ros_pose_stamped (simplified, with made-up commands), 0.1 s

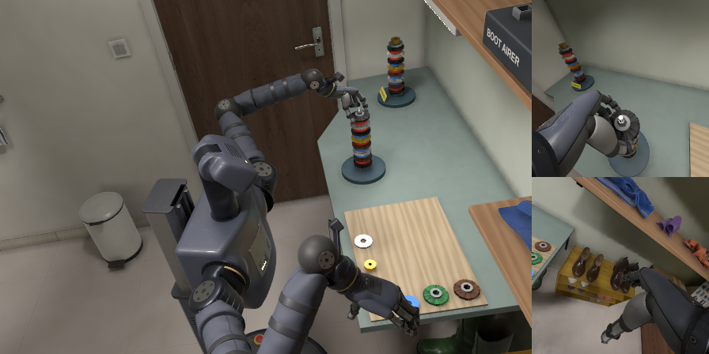R 460 -280 387, 0 0 -100, 100 0 0, 96, tips 15 -12 123, 21 106 124, 4 106 125, -13 107 122, -28 104 102. L 339 645 262, 40 -27 -87, -52 -86 3, 43, tips 15 -9 124, 15 -88 125, 6 -44 63, -10 -42 56, -22 -42 51. Camera 511 -873 1256, -28 73 -62, 96 21 -18
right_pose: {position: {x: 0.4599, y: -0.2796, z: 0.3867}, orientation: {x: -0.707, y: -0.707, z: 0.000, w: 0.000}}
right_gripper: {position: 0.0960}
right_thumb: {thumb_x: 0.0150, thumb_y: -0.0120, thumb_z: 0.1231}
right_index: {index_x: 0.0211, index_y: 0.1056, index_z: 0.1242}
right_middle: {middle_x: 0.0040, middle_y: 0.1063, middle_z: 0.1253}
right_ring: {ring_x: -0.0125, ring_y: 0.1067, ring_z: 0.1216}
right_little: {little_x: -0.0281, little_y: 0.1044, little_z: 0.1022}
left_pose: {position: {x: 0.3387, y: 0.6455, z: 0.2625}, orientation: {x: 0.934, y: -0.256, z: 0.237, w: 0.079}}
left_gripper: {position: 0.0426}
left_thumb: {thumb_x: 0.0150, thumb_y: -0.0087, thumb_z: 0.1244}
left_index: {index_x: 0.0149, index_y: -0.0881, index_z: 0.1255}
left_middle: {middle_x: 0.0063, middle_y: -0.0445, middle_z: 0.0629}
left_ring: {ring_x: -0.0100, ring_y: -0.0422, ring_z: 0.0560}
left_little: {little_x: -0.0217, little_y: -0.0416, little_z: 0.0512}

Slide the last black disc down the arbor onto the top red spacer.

right_pose: {position: {x: 0.4599, y: -0.2800, z: 0.3866}, orientation: {x: -0.707, y: -0.707, z: 0.000, w: 0.000}}
left_pose: {position: {x: 0.3390, y: 0.6457, z: 0.2627}, orientation: {x: 0.934, y: -0.256, z: 0.237, w: 0.079}}
left_gripper: {position: 0.0275}
left_thumb: {thumb_x: 0.0150, thumb_y: -0.0148, thumb_z: 0.1244}
left_index: {index_x: 0.0149, index_y: -0.0816, index_z: 0.1255}
left_middle: {middle_x: 0.0063, middle_y: -0.0446, middle_z: 0.0629}
left_ring: {ring_x: -0.0101, ring_y: -0.0429, ring_z: 0.0559}
left_little: {little_x: -0.0210, little_y: -0.0408, little_z: 0.0518}
